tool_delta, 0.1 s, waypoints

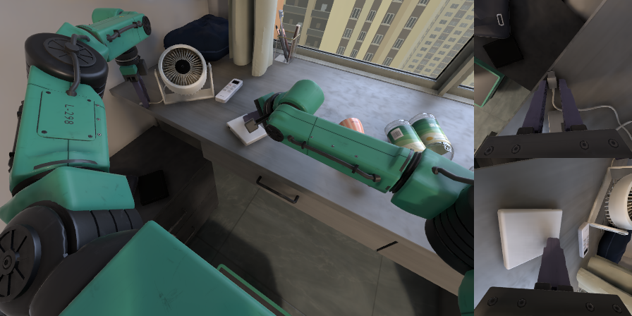R 32 387 459, -41 69 60, -39 -73 56, 0. L -313 403 569, 0 100 2, -18 -1 98, 21. Camera 416, 0 78 62, 100 0 0

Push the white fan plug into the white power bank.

R500490510504500500500 L499502502499501499479
